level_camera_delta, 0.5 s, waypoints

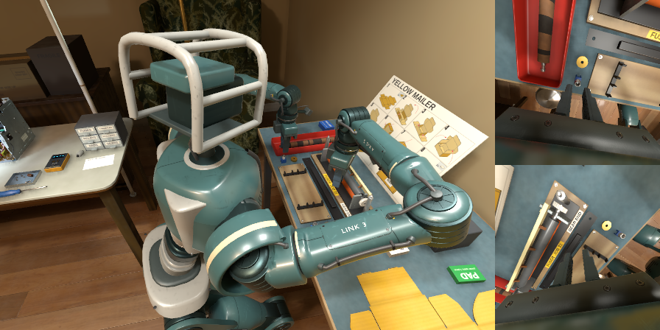R 256 558 561, 1 100 0, -55 1 -83, 20. L 123 604 791, -1 100 0, 17 0 -98, 20. Base. Camera 679, -2 66 75, 100 3 0

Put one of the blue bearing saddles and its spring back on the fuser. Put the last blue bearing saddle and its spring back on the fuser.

R434518415498421501500 L500500500
